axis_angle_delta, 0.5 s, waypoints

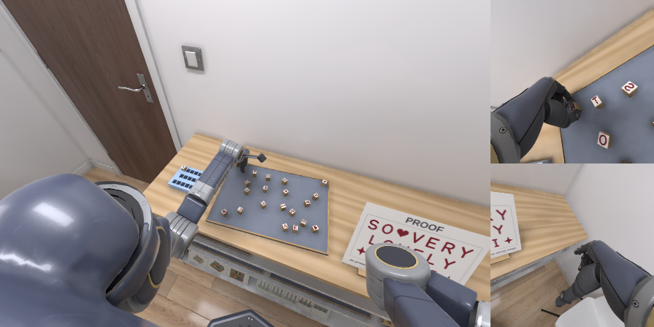R 334 -444 257, 0 0 -100, 68 -73 0, 72, tips 15 -12 123, 15 106 124, 6 44 75, -10 40 66, -22 39 60. L 599 364 32, 0 0 -100, -94 -33 0, 5, tips 15 -33 124, 16 -63 125, 7 -43 73, -9 -40 65, -21 -39 59. Base. Head 32 47. Camera 101 43 700, 58 36 -73, 53 -85 0

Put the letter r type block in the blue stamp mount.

right position: 0.0 0.1 0.0; rotation: -0.98 -0.20 0.09 0.2; gripper: 7.1; thumb: 0.0 0.0 0.0; index: 0.0 0.0 0.0; middle: 0.0 0.0 0.0; ring: 0.0 0.0 0.0; little: 0.0 0.1 0.1
left position: -1.4 1.8 5.0; gripper: 0.0; thumb: 0.1 -0.7 -0.2; index: 0.1 0.7 -0.2; middle: 0.0 0.0 -0.6; ring: 0.0 0.0 -0.6; little: 0.1 0.0 -0.4
base: 0.0 -0.1 0.0
head: -0.7 0.1
